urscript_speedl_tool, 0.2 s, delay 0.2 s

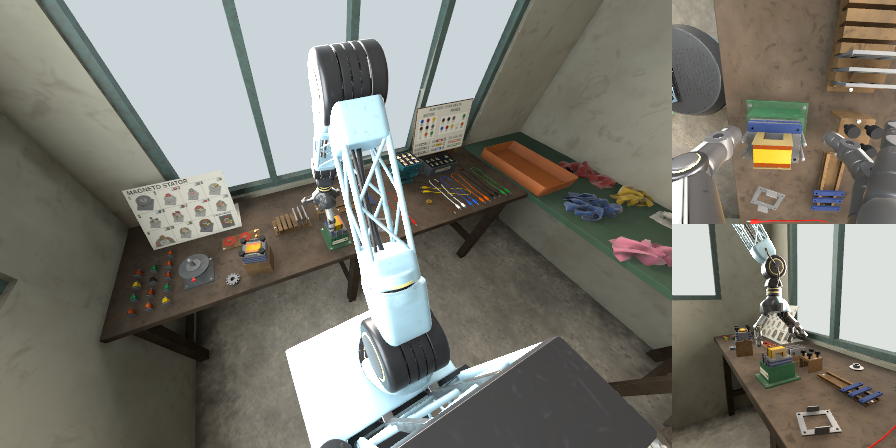R -47 777 708, 0 100 0, -36 0 93, 113, tips 0 -70 176, 30 125 157, 0 66 178, -30 124 157. Camera 925, 0 76 65, 100 0 0

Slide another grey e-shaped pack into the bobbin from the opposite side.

speedl(in_tool([0.147, 0.186, 0.010, 0.00, 0.00, 0.00]), a=5)
rq_move(79)
set_thumb([0.000, 0.008, 0.000])
set_index([0.000, 0.000, 0.000])
set_middle([0.000, 0.000, 0.000])
set_ring([0.000, 0.000, 0.000])
